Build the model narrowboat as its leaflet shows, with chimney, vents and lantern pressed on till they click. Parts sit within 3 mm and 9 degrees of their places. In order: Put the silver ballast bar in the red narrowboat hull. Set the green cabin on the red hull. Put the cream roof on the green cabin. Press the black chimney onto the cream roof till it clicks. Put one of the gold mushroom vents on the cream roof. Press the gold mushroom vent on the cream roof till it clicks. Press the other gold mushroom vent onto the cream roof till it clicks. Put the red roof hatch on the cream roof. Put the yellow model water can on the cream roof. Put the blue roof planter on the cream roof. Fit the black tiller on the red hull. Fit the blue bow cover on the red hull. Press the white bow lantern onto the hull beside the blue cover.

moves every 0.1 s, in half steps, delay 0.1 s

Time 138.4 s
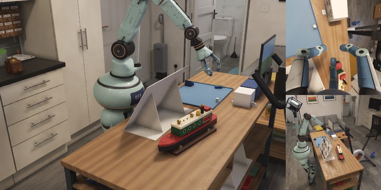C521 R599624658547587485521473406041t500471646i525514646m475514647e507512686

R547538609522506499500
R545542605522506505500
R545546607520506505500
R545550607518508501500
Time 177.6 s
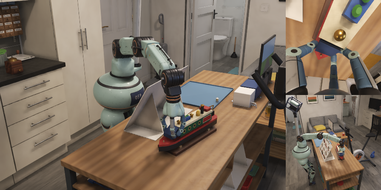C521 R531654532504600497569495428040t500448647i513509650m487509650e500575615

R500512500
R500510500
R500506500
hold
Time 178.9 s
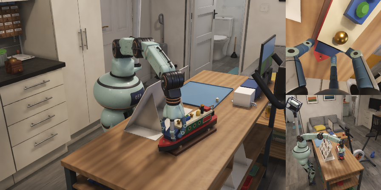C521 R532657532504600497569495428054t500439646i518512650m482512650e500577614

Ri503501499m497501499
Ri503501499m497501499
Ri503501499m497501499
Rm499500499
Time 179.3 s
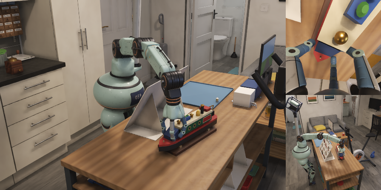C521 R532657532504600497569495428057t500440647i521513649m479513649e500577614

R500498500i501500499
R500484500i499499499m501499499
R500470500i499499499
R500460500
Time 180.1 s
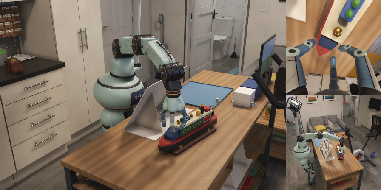C521 R532648532504600496569495428057t500440647i522512647m479512647e500573615

hold
R500496502t500515500i496498500m504498500
R502492504496500500500
R505488508492500497500t500513500
R509484515490500497500t500512500
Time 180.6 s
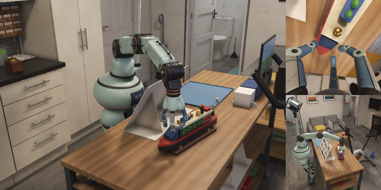C521 R532647532504600495569494428046t500451647i519511647m481511647e500570616

R513478523484500499500t500512500
R516474531480498499500t500512500
R521470539476496498500t500513500
R525468546474494496500t500512500
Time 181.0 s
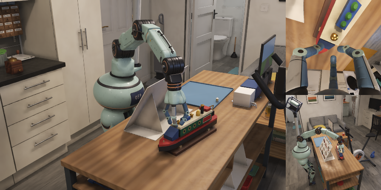C521 R535642538506598482570483431033t500467647i518510647m482510647e501548627

R529466554472488494500t500503499i496498498m504498498
R530468562470482492500t500509495i486491492m514492492
R539468575470472492500t500504499i497498498m503498498
R546470587474462496500t500510497i492495496m508495496
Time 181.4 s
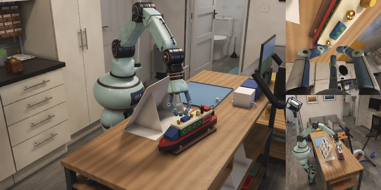C521 R541636548513592464574467442020t500476645i513508644m487508644e501534638

R554474596487454509500t500514495i487493492m513493492
R560476600501450520500t500514493i485492490m515492490
R560480596514448525500t500493505i511507506m488507506
R560484598522446529500t500490506
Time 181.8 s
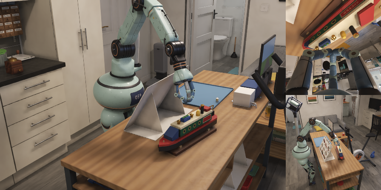C521 R552629568522589460590466473000t500490641i506502640m494502640e502522653

R560490596524446528500
R562494598524444526500
R564498602519442521500
R563504604511442517500
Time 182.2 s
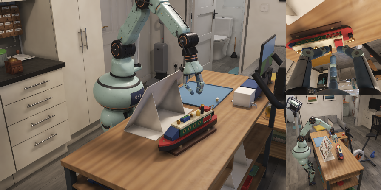C521 R567627593513598484598489514024t500480647i517510647m482510647e509522660

R562510602511444515500
R562514600511444517500
R562520602505442512500
R562524602502442506500
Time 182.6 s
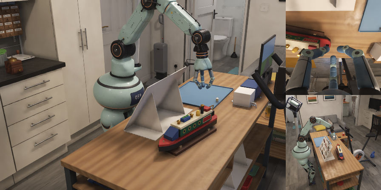C521 R580629615506600494584498554024t500480647i517510647m482510647e517523666

R559528604500444502500
R558532600498444502500
R558538598496444502500
R558542598496444500500
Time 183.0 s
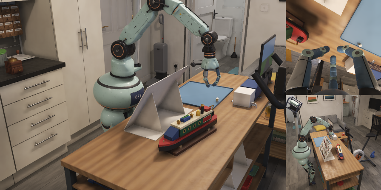C521 R593636638505600495553501585024t500480647i517510647m482510647e525526674

R554550594498450500500
R552560590498456500500
R547568579498466500500
R542572569500476500500
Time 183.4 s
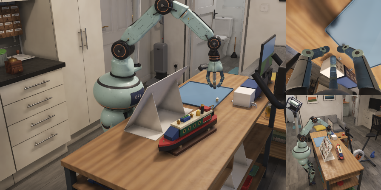C521 R603646656506600495522504597024t500480647i517510647m482510647e533531679

R531564552500488500500
R520556535500494500500
R511538517
R502524504
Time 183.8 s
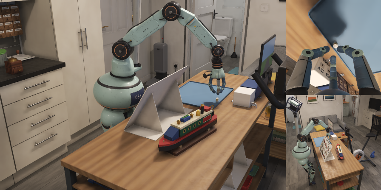C521 R611661669506600495510504599024t500480647i517510647m482510647e543542683

R500512500
R500504500
hold
hold
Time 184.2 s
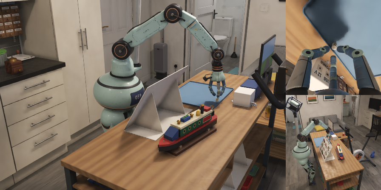C521 R611663669506600495510504599024t500480647i517510647m482510647e543542683

R500504502
R500510502
R500514502
R500516500
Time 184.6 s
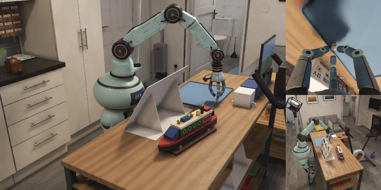C521 R611665669506600495510504599024t500480647i517510647m482510647e544543683

R500522500
R500524500
R500520500
R500514500
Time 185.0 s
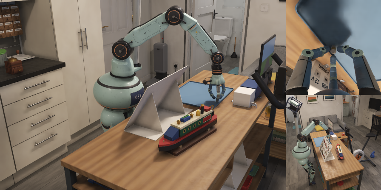C521 R611669669506600495510504599024t500480647i517510647m482510647e545545683

hold
hold
hold
Rt500505500i495497500m505498500
hold
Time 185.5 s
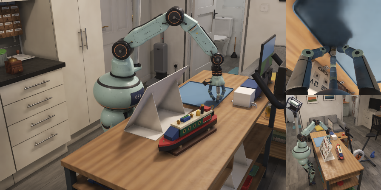C521 R611671669506600495510504599024t500480647i517510647m482510647e546546683

Rt500505500i495497500m505497500
Rt500505500i495497500m505497500
Rt500505500i495497500m505497500
Rt500501499i498499499m502499499
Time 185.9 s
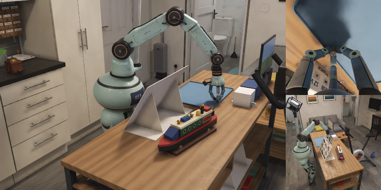C521 R611671669506600495510504599012t500486647i512507648m487507647e546546683

Rt500504497i494497496m506497496
Rt500506497i492495495m508495495
hold
hold
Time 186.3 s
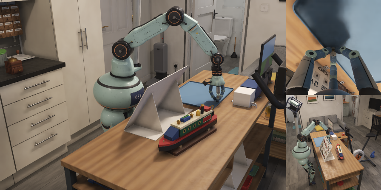C521 R611671669506600495510504599010t500487646i511506647m488507647e546546683

R500494500
R500486500
R500476500
R498472500
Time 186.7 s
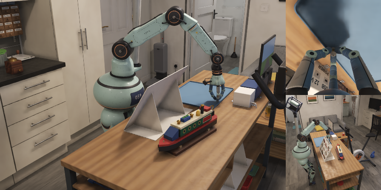C521 R611669669506600495510504599010t500487647i511506647m488507647e545546683

R500480500
hold
R500500500
hold
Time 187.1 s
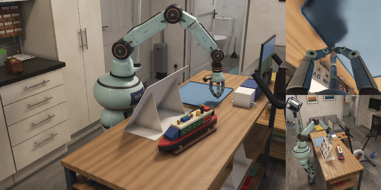C521 R611665669506600495510504599010t500487647i511506647m488507647e544543683

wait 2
R496490494498500494500
R491476487499500486500
R480456473498500476500
R469444460498502472500
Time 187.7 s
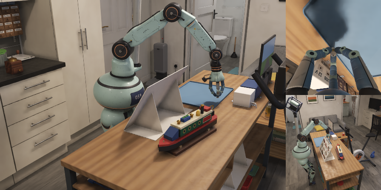C521 R609662667514599495510504599010t500487647i511506647m488507647e538536682

R461428445497504478500
R454418431497506488500
R449422421500510506500
R444432412503514522500
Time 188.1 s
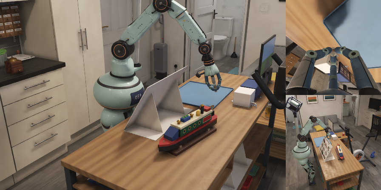C521 R602648656527596492514504599010t500487647i511506647m489507647e527526679

R442446408503518520500
R440452404501518510500
R436460402500516504500
R434466400498516502500
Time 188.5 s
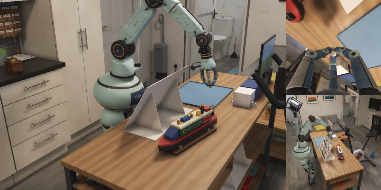C521 R588634634516598491526504596010t500487647i511506647m489507647e515520672

R434474400498518504500
R434478398498518504500
R434484398500516502500
R432486397500516502500
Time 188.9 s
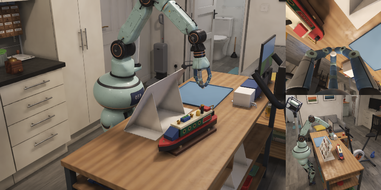C521 R575628614513599489537505593010t500487647i511506647m489507647e510519667

R432492397498518504500
R432496397498518504500
R434502398500516502500
R433506395500516502500
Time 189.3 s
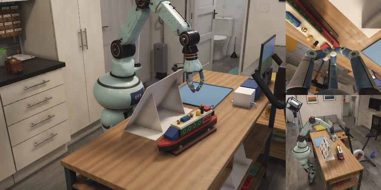C521 R560626591510599488548506587010t500487647i511506647m489507647e506521658

R433510395502518504500
R434512398506518504500
R438516404512516507500
R440518408516514507500
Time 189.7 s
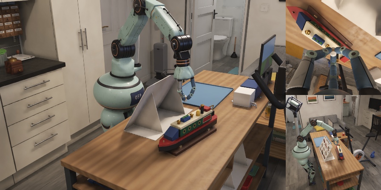C521 R544628566506599491560504580010t500487647i511506647m489507647e502533640

R442520408510514505500
R438522404502514502500
R436526404500510500500
R438534406500508500500
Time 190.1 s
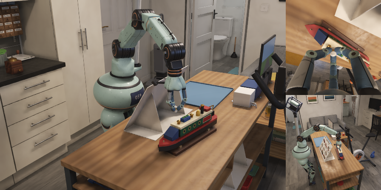C521 R532632548502600497568500574010t500487647i511506647m489507647e500546628

R445546416498506500500
R460554435498504500500
R476560462
R491562483
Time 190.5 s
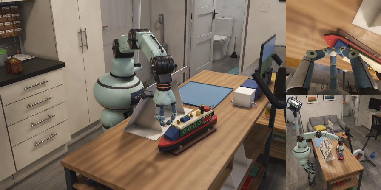C521 R519644529502600498571500570010t500487647i511506647m489507647e494573613

R498546494
R500526498
R500510500
hold
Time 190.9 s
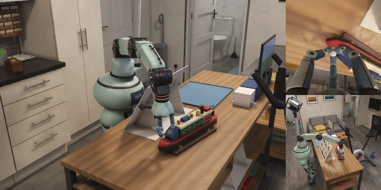C521 R519652528502600498571500570010t500487647i511506647m489507647e494576613

hold
R502506498500500502500
R502514498
R502516500t500506497m506496497
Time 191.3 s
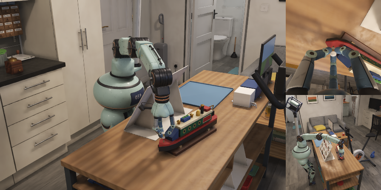C521 R519653528502600497571501570010t500487647i511506647m489507647e494578612

R502512500
R500510500
R500510500
R500508498
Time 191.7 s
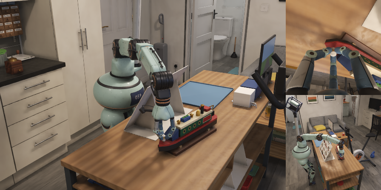C521 R519656528501600497571501570010t500487646i511506647m488507647e495578612

R500506498
R500504500
hold
hold
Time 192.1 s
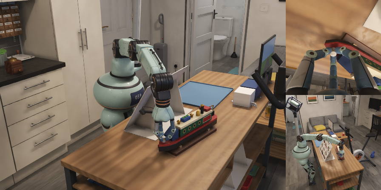C521 R519657528502600497571501570010t500487646i511506647m488507647e495579612

R500502500t500508496i490494494m510495495
R500506500t500516490i479488485m521488486
R500512500t500525483i469482474m531482474
R500516500t500527482i468481471m533481471
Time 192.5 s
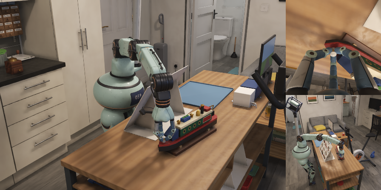C521 R519657528502600497571501570008t500488646i510506646m489507646e495579612

R500522500
R500526500
Ri468481472
hold
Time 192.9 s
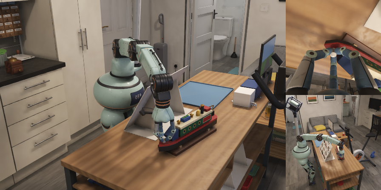C521 R519658528502600496571501570007t500489645i509506645m489507646e495580612

R500526498
hold
hold
R500520500
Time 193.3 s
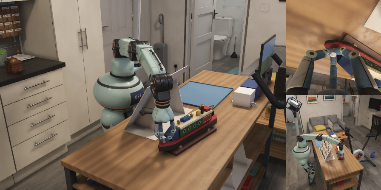C521 R519658528502600497571501570007t500489645i509506645m489507646e495580612

R500512500
R500506498
R500498498
R500498500
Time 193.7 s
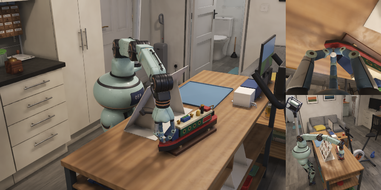C521 R519658528502600497571501570007t500489645i509506645m489507646e495580612

hold
hold
Rt500520487i475485480m526485480
Rt500507497i490494495m510494495
Rt500499500i501500500m499500500
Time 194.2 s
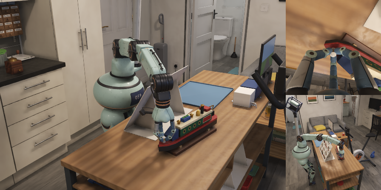C521 R519658528502600497571501570008t500488646i509506645m489507646e495580612

Rt500497500i502502500m498502500
Rt500496499i503502499m497502499
hold
Rt500499500i502501500
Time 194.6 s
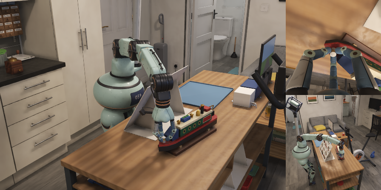C521 R519658528502600497571501570015t500484645i512508645m486508646e495579612

Rt500499501i503501501m498501501
R500498500t500498501i503501501
R500492500i503501501m498501501
R500484500t500498501
R500472500
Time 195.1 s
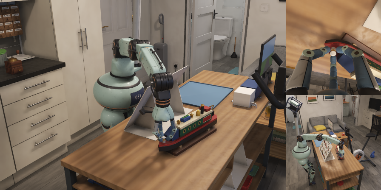C521 R519656528502600497571501570021t500482646i516509646m484510647e495578612

R498466500
R498478500
R500494500
hold
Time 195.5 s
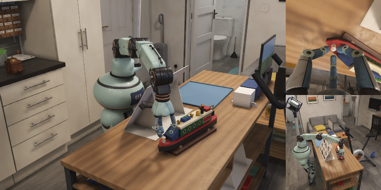C521 R519651528502600497571501570022t500481647i516509646m483510647e494576613

hold
R498486502t500494500i506503501m495503500
R494470502t500484500i515508501m486508500
R488458501496502500500
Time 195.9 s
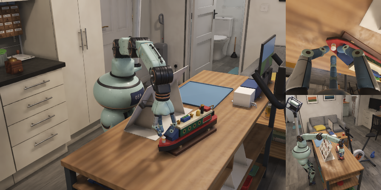C521 R519648528502600497571501570035t500474647i522512647m479513647e494575613

R480454503492504501500
R474450504484506503500
R470454504478508503500
R460452505474510500500
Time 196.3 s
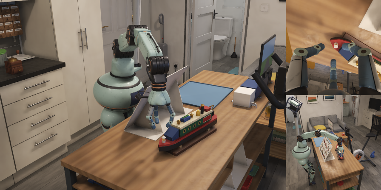C521 R513638528500599486574509567054t500465647i531517647m470518647e492556619

R449452507472512496500
R437456510470512494500
R427462511466512494500
R421476511466512494500
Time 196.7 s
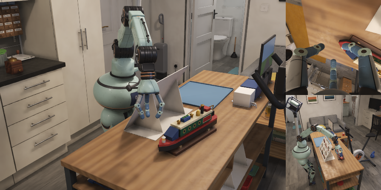C521 R502629529502594466579519558055t500465647i531517647m470518647e487540628

R423494509468512496500
R427506507474510498500
R437512508482508501500
R456512505490506501500
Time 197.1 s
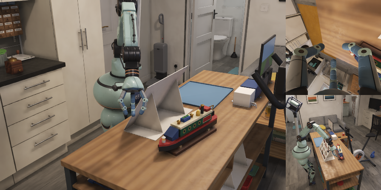C521 R485628531501584446584528545055t500465647i531517647m470518647e479527637

R476510502
hold
R498502500
hold
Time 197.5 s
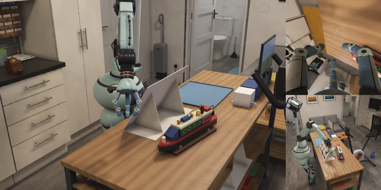C521 R481629531500583444585529544055t500465647i531517647m470518647e478527637

hold
hold
hold
hold
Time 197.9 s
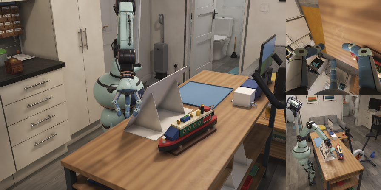C521 R481629531500583444585529544055t500465647i531517647m470518647e478527637

hold
hold
